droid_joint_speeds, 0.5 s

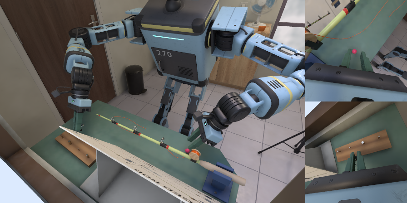R joints 117 32 -101 88 -117 54 76, 671 -143 88, 54 15 -83, -9 -97 -24, 7. L joints 89 72 -75 116 -91 52 -23, 481 279 53, 27 -46 -84, -87 -49 -1, 28. Torso joints 398. Base. Camera 874 391 562, -64 -46 -61, -55 84 -5

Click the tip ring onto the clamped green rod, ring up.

[-0.04, 0.29, 0.18, 0.17, 0.46, 0.11, 0.21, 1.00, 0.00, -0.01, 0.00, -0.01, 0.00, 0.00, 0.00, 0.75, 0.000, 0.000, 0.000, 0.000]
